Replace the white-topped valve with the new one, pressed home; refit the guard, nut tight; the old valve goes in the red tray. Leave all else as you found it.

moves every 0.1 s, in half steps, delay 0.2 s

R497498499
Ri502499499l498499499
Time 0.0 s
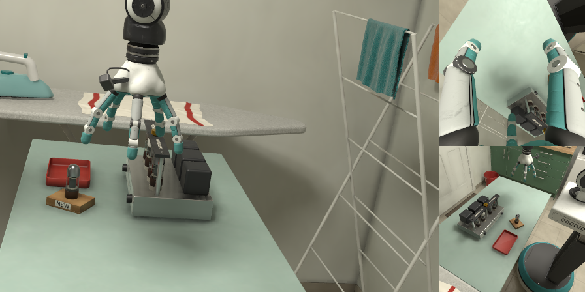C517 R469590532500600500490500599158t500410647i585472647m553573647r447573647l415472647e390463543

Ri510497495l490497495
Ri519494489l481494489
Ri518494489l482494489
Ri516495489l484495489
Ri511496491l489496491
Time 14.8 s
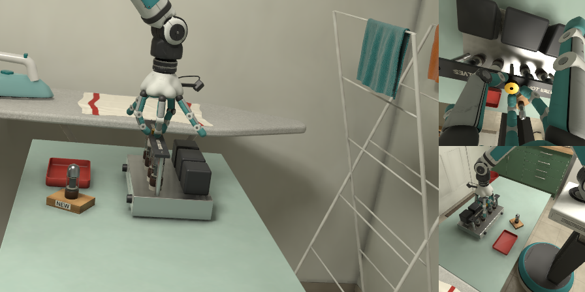C517 R474610626500600500444500417033t500475647i611464631m514519647r486520647l387463629e409482581

hold
hold
Rt500503500i502499498m498498500r501498500
Rt500506500m497496500r503496500
Rt500506500m497496500r503496500
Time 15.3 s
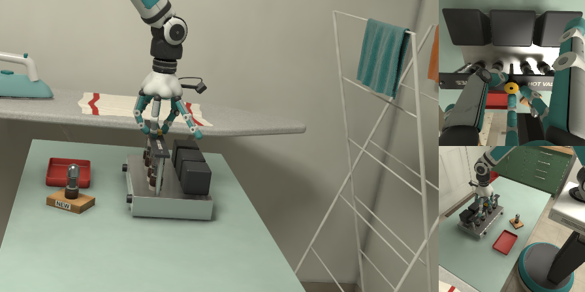C517 R474610626500600500433500426033t500475647i611464631m514519647r486520647l387463629e409482581

Rt500506500m497496500r503496500
Rt500501499m497496500r503496500
Rm500499500r503496500
Rt500506497m498497498r502498498
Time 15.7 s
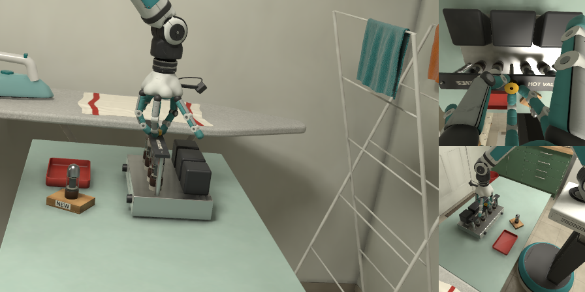C517 R474610626500600500433500426023t500481648i612463630m512516647r488516647l387463629e409482581

R499498498t500511495i498501502m496495496r503496496l504501504
Rt500515494i494502505m493492495r505493495l506502505
Rt500513494i492503507l506502505
R498496496500488500500i492503506m494491495r506492495l506502505
R497496497500448500500i496501503l506502505
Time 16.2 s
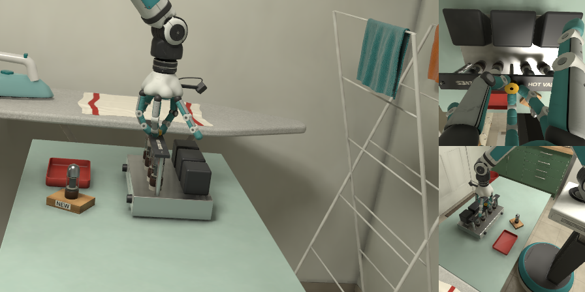C517 R474610626500600500433500426021t500482647i608465634m511515647r489515646l392465633e409482581

R497498497500412500500i498500501l506502505
R497496497502396499500l506502504
R498496496502394499500
R498498496500394500500i502500498l503501502
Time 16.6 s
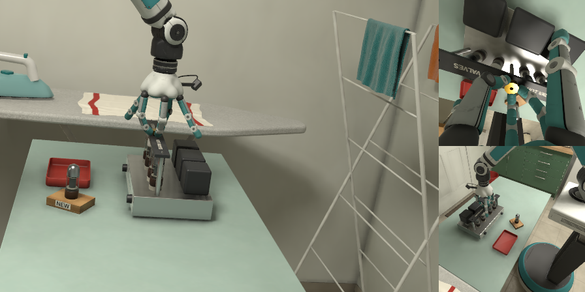C517 R474610626500600500472500404021t500482647i598468641m510515647r489515646l398467638e409482581

R498498496500394500500l504502503
R498496496500396500500
R498496496500396500500l502501501
R498496496500394500500
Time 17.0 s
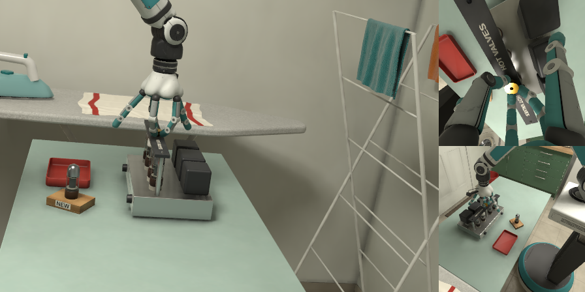C517 R474610626500600500549501413021t500482647i595469643m510515647r489515646l403469642e409482581

R498496496500394500500
R498496496500394500500l502500501
R498498496501394497500
R498498496501396497500
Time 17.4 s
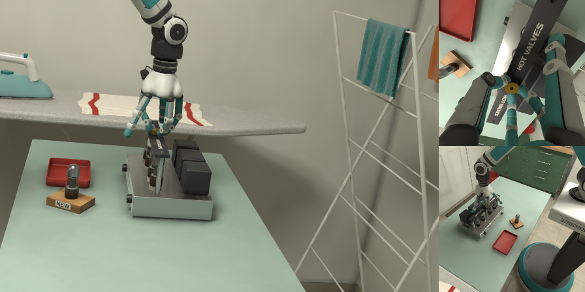C517 R474610626499600500596501473021t500482647i595469643m511515647r489515646l404469642e409482581

R498496496500396500500
R498496496500394500500
R498496496500394500500
R498496496499396498500
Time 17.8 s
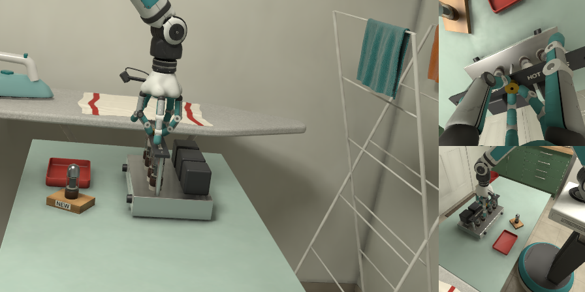C517 R474610626500600500587500549021t500482647i595469643m511515647r489515646l407469644e409482581

R499498498499396498500
R499496498500394500500
R499496498500394500500
R499498498500394500500
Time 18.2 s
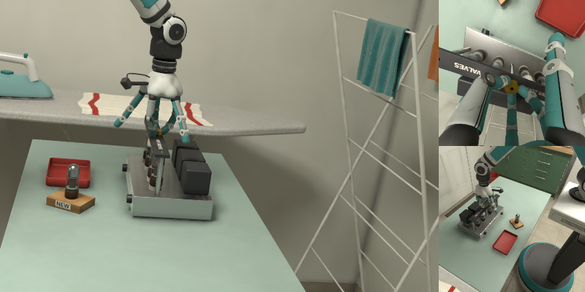C517 R474610626500600500526500596021t500483647i595469643m511515647r489515646l407469644e409482581

R499496498502394499500
R499496498502396499500
R499496498499396498500
R499496498499394498500t500511494m494490494r507493495
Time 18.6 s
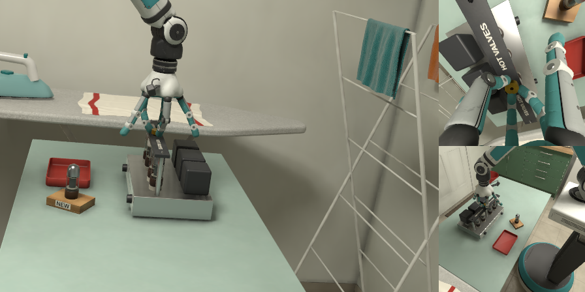C517 R474610626500600501450499587021t500483647i595469643m511515647r489515646l407469644e409482581

R499496498502394499500
R498496496502396499500
R498496496500396500500
R497496499500398500500
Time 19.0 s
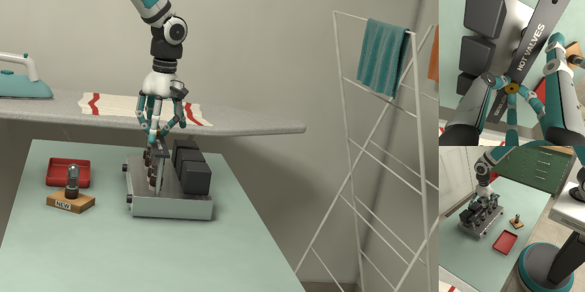C517 R474610626500600501403500526021t500483647i595469643m511515647r489515646l407469644e409482581

R497498499500430500500
R497496497500470500500
hold
hold
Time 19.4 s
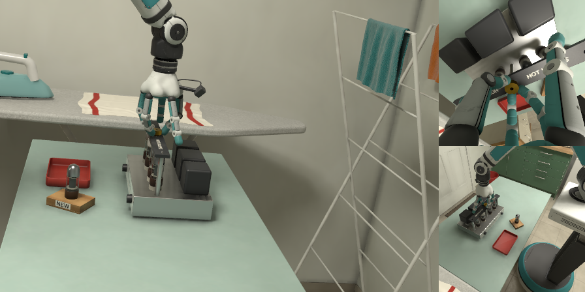C517 R474610626500600500406500466021t500483647i595469643m511515647r489515646l407469644e409482581

Rt500509495i504498497m495492495r506494496
Rt500504498i502499499m498497498r503497498
Rt500500499i501500500m500501500r500501500
Rt500499500
Rm500501500r499501500
R499498498m501501500r499501500
Rt500498500i504498497m502502500r498502500l496499498
Rt500494499i508497495m503504500r497504500l493498495
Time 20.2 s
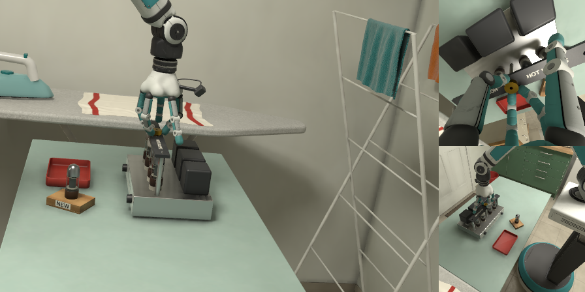C517 R474610626500600500406500465025t500480647i594470644m512517647r488517647l407469644e409482581

Rt500495499i512496491r498503500l490497493
Ri515495489m502502500l487496490
R498498496502504499500l488496491
R498498496500536500500i508498494l492497493
R498498496500576500500t500501500i504499497l496499496
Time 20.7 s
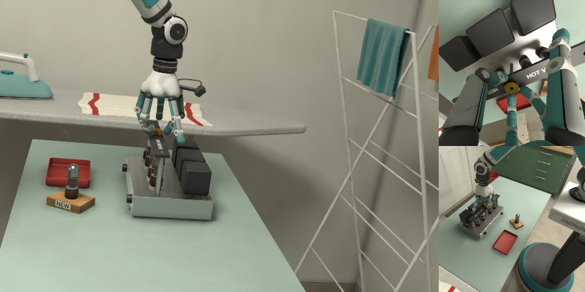C517 R474610626499600500406500465034t500475646i602467639m514520647r485520647l396466637e409482581

R497498499500598500500i504499496
R497498499500604500500i504498496
R499498498500606500500l498499498
R499498498500606500500l495498496
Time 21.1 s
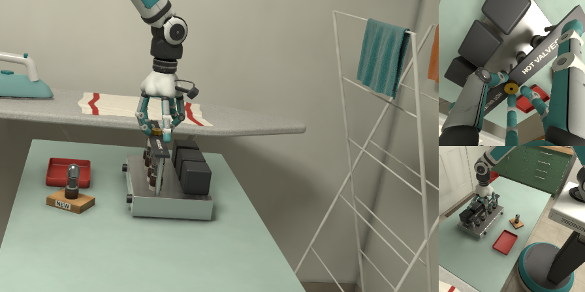C517 R474610626500600501401500512034t500475646i609465633m515520647r485520647l392465633e409482581

R498496496500606500500i504499496
R497496497500604500500
R497498499500604500500
R497498499500606500500
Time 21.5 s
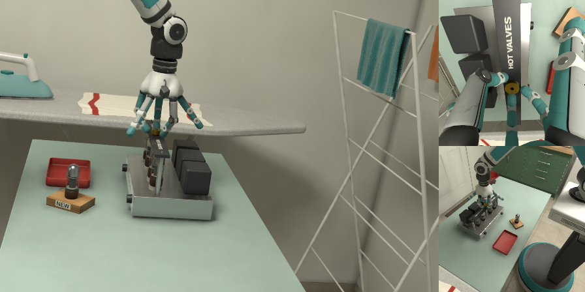C517 R474610626500600500439500579033t500476646i611464631m515520647r485520647l389464631e409482581

R499498498501606502500
R499498498501604502500
R499498498500604500500
R498498496500606500500
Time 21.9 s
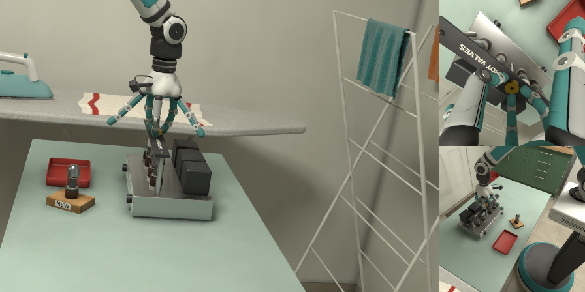C517 R474610626500600500513500599033t500476646i611464631m515520647r485520647l387463629e409482581

R497498497500606500500
R498498496500604500500
R499498498500604500500
R499498498500604500500
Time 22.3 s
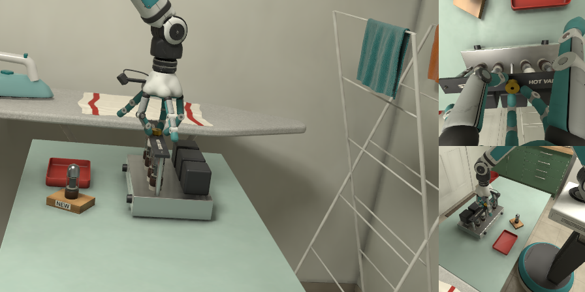C517 R474610626500600500580500560033t500476646i611464631m515520647r485520647l387463629e409482581

R497498499500604500500
R497496499500606500500
R498496496500606500500
R498498496502604499500
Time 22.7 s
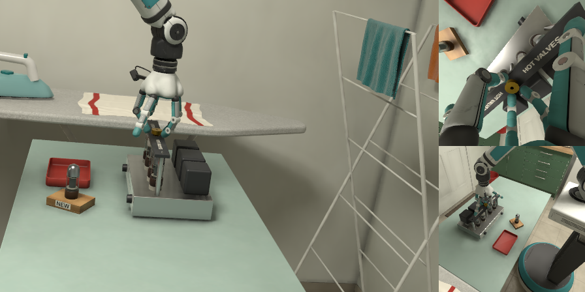C517 R474610626500600500599500487033t500476646i611464631m515520647r485520647l387463629e409482581

R499498498502604499500
R497498499500606500500
R497498497500606500500
R498498496500604500500
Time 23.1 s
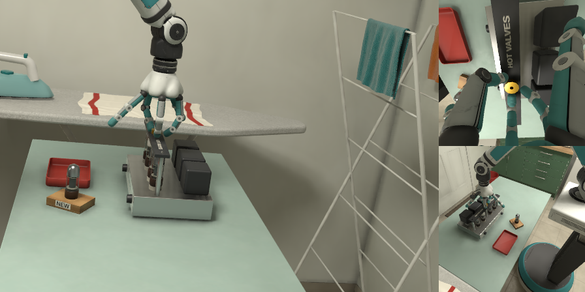C517 R474610626500600500560500420033t500476646i611464631m515520647r485520647l387463629e409482581

R499498498500604500500
R499498498500606500500
R497498499500606500500
R497496497500584500500
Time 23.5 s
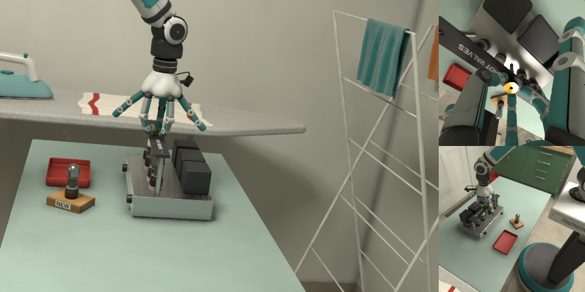C517 R474610626500600500486500401033t500476646i611464631m515520647r485520647l387463629e409482581

R497498497500544500500
R499498498
R499498498
hold
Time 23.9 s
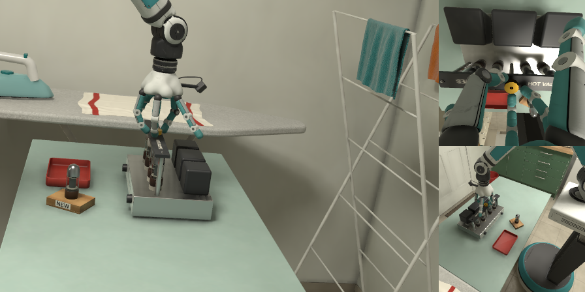C517 R474610626500600500433500426033t500476646i611464631m515520647r485520647l387463629e409482581

Rt500503500i502499498m497497499r502498500
Rt500504500m496495499r503496500
Rt500504500r503496500
Rt500504500m497496500r503496500
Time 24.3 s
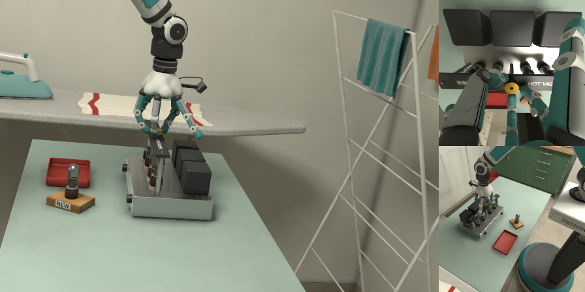C517 R474610626500600500433500426031t500477646i611464631m514519647r486519647l387463629e409482581

Rt500499500m498496500r503496500
Rt500501500m500499500r501499500
Rt500505498i500500499m498497498r502497498l501501501
Rt500510495i497501503m496495496r504494496l506502505
Rt500512494i494502505m494493495r506492495
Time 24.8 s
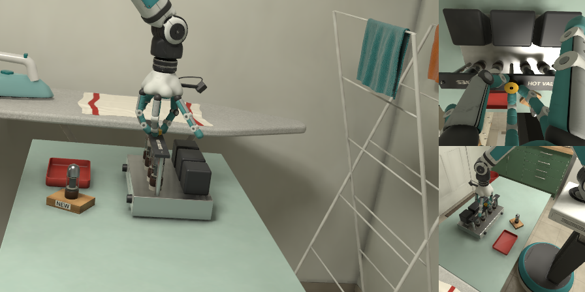C517 R474610626500600500433500426024t500479647i612464630m511515647r489516647l387463629e409482581

Ri494502505l506502505
R498498496502480499500i494502505m495492496r506492495l506502505
R498496496502438499500i494502505l506502505
R497496497500408500500l506502504
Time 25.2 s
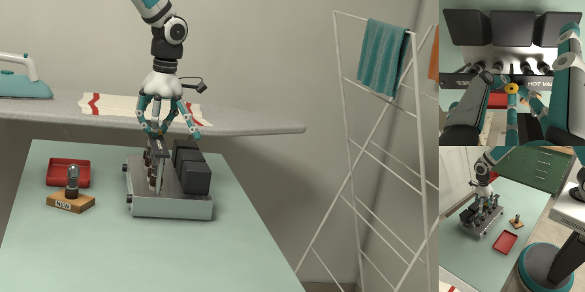C517 R474610626500600500433500426022t500481646i606465635m510515646r489515647l393465634e409482581

R497498499500396500500l506502504
R499498498500394500500l507502504
R498496496500394500500r505492495l507502504
R497498497500396500500l507502504
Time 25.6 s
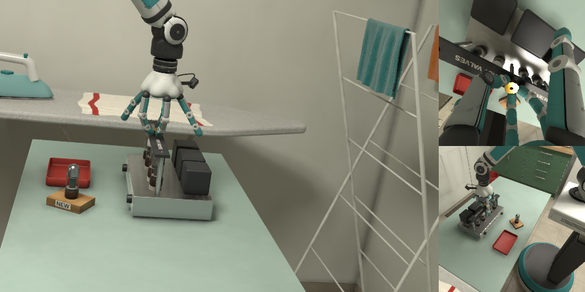C517 R474610626499600500486500401021t500481646i600467640m510515646r489515646l400468639e409482581

R497498497502396499500m496492495l506502503
R498496496502394499500
R498496496500394500500
R498498496500396500500
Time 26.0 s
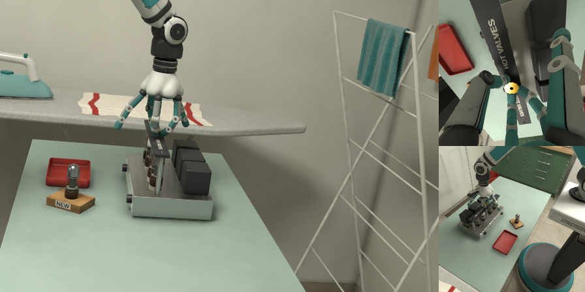C517 R474610626500600500560500420021t500481646i600467640m510515646r489515646l408470644e409482581

R498498496500396500500
R498496496500394500500
R497496497500394500500
R497498497500394500500
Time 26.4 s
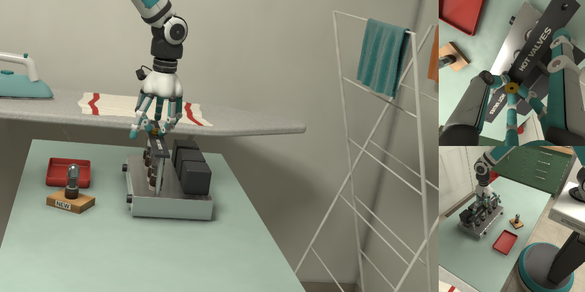C517 R474610626500600500599500486021t500481646i600467640m511515646r490515646l410471645e409482581

R498496496502394499500
R498496496502396499500
R498498496499396498500
R498496496499394498500
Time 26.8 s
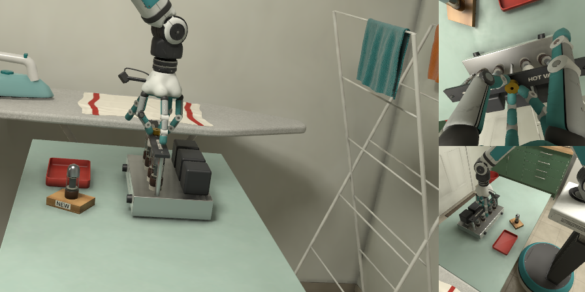C517 R474610626500600500585500553022t500481646i600467640m511515646r490515646l410471645e409482581

R498496496500394500500
R498498496500394500500
R498498496500394500500m496490495
R498496496500396500500
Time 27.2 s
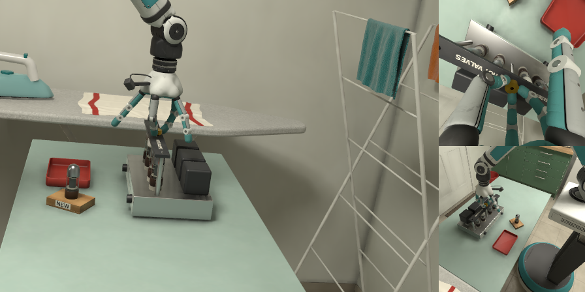C517 R474610626500600500513500599022t500481646i600467640m511516646r489515646l410471645e409482581

R499496498500396500500
R499496498501394497500
R498496496501394497500
R498496496500396500500
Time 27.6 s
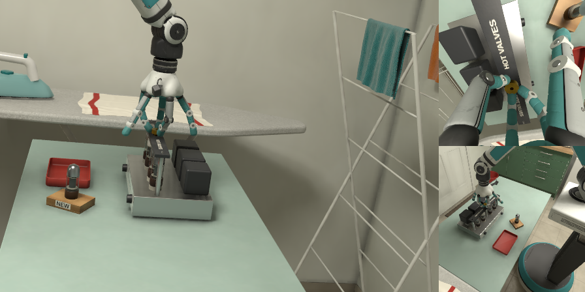C517 R474610626499600500439500579022t500481646i600467640m511516646r489515646l410471645e409482581

R499498498500396500500
R499498498500394500500
R498496496500402500500
R499496498500438500500
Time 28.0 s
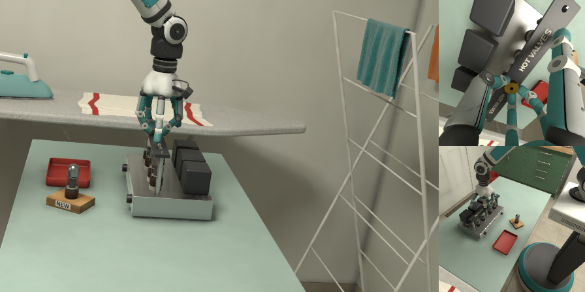C517 R474610626500600500401500512022t500481646i600467640m511515646r489515646l410471645e409482581

R499496498502478499500
hold
hold
R499498498500500500500
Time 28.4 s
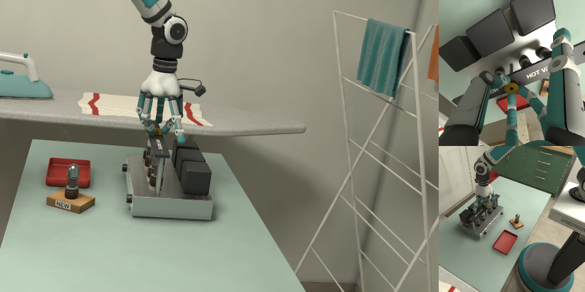C517 R474609626500600500406500466022t500481646i600467640m511515646r489515646l410471645e409482581

hold
Rt500505498m498495498r503496498
Rt500499500m500499500r500499500
Rm500501500r499500500
Rm501501500r499501500
Rt500499499
R497498497m501500499r499501499
Rt500496500m502502499r498503499
hold
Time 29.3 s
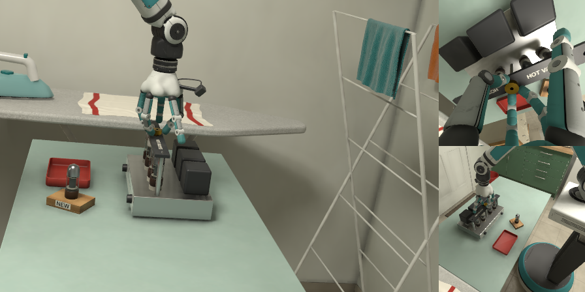C517 R474609626500600500406500465026t500479646i600467640m511517647r488517647l410471645e409482581

Ri504499497m502502500l493498497
Ri507498495r499501501l486495492
R499498498500524500500i510497492m501501501l485495491
R499498498500566500500i508497493l486496490
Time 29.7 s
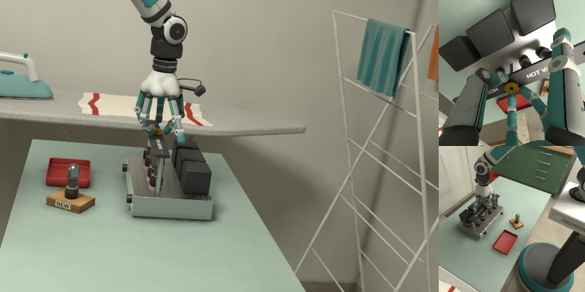C517 R474609626500600500406500465032t500476646i600467640m513519646r486520646l408470644e409482581

R498498496500594500500i504499496
R497498497500604500500i504499496l495498495
R497498499500606500500l496499496
R499498498500604500500i504499497l497499497
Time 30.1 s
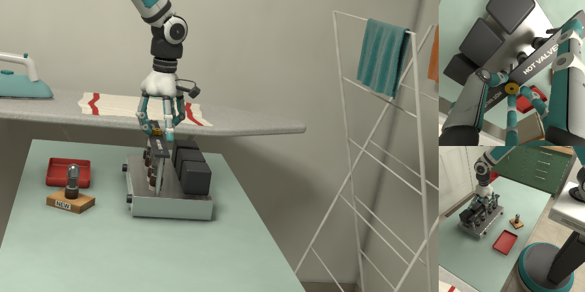C517 R474609626500600500400500506033t500476646i609465633m514520647r485520647l391465633e409482581

R499498498500604500500l498499498
R498496496500606500500i504499496l498499498
R497496497500606500500l496499496
R497498499500604500500i502499498l496499496
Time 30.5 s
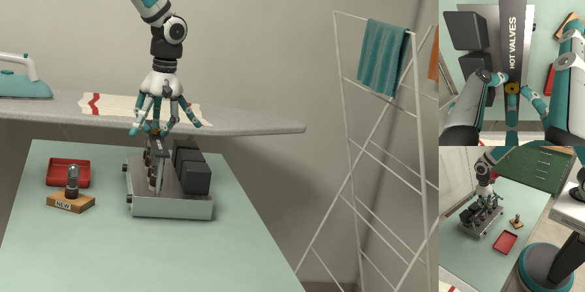C517 R474610626500600500434500575033t500476646i610465632m514520647r485520647l391465632e409482581

R499498498500604500500
R499498498501606502500l498499498
R499498498501606502500
R498498496500604500500
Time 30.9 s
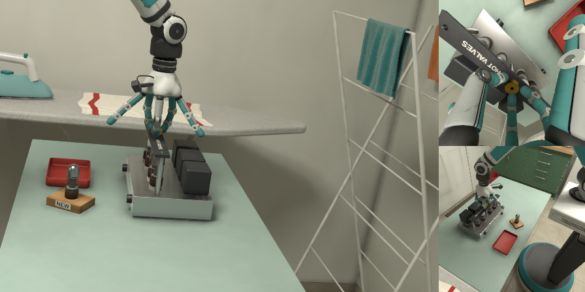C517 R474609626500600500507500600033t500476646i613463629m514520647r485520647l391465632e409482581

R498498496500604500500l496499496
R497498499500604500500
R497498499500606500500
R499498498500606500500l498499498
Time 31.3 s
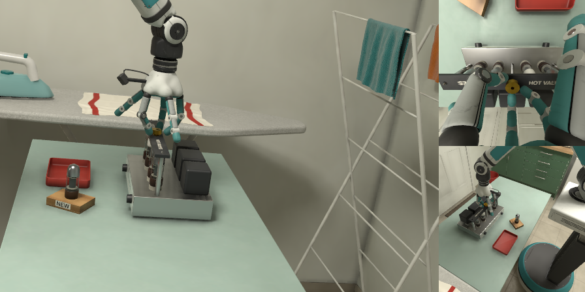C517 R474609626500600500576500565033t500476646i613463629m514520647r485520647l391464633e409482581

R498498496500604500500
R498498496500604500500
R497496499500606500500l496499496
R499496498500606500500
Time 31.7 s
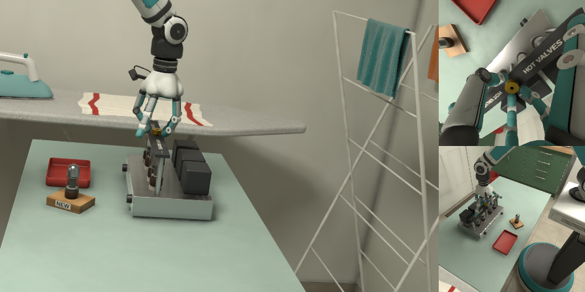C517 R474610626500600500600500492033t500476646i613463629m514520647r485520647l391464633e409482581

R499498498500604500500
R498498496500604500500l497499498
R497498497500604500500
R497498499500604500500l498499497
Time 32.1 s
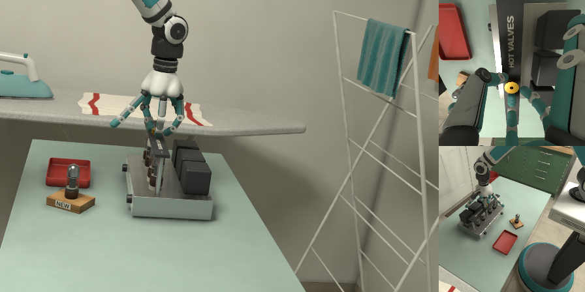C517 R474609626499600500565500424033t500476646i613463629m514520647r485520647l390465632e409482581

R499498498500606500500l498499498
R499498498499606498500
R498498496499604498500
R497496497500594500500
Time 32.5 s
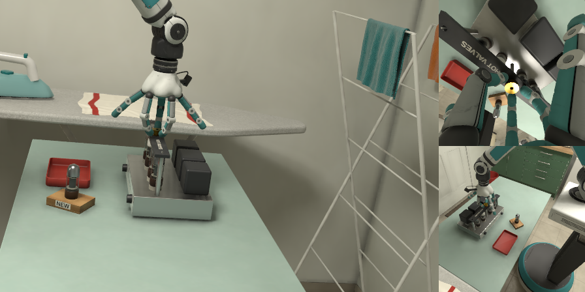C517 R474609626499600500491500400033t500476646i613463629m514520647r485520647l388464629e409482581

R497496497500558500500
hold
R499500498500502500500
hold
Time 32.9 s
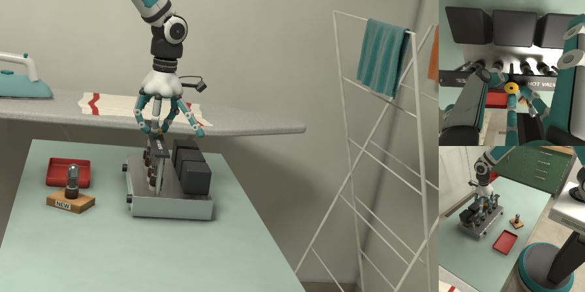C517 R474609626500600500433500425033t500476646i613463629m514520647r485520647l387463629e409482581

Rt500501500m499498500r502498500
Rt500504500m497496500r503495500
Rm497496500r503495500
Rt500504501m497496500r503495500
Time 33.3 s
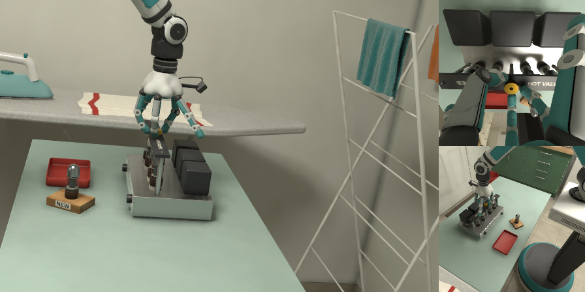C517 R474610626500600500433500426033t500476646i613463629m514520647r486520647l387463629e409482581

Rt500504500m497495499r501499499
Rt500505500m497495500
Rt500502499m499499499r502497498
Rt500505497i498501502m497496497r505493497l502501502
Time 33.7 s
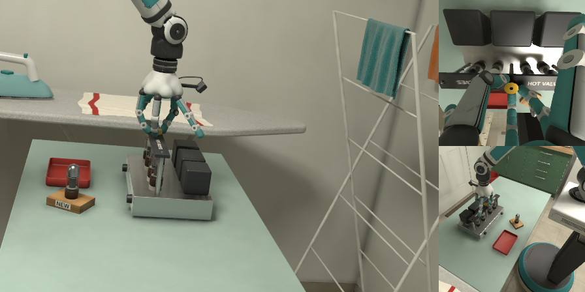C517 R474609626500600500433500426023t500480647i613463629m511515647r488516648l387463629e409482581

Rt500508495i494502505m496494495r507491495l506502505
Ri494502505m496494496r506492496l506502505
R497496499500490500500i494502505l506502505
R497496499500452500500i494502505l506502505
R499496498502414499500t500508496i494502505m495494497l506502505
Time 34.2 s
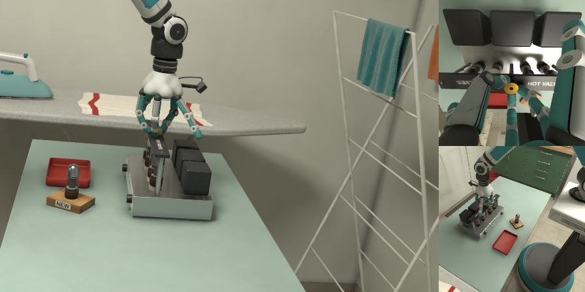C517 R474610626500600500433500426021t500481646i608465633m510514646r488515647l392465633e409482581

R499496498502398499500t500509495i494502504m495494496l506502504
R498496496500396500500t500510495i494502504m494492496r507491495l506502504
R497496497500394500500i493502504m494492495l506502504
R497496497500394500500t500511494i493502504l507502504
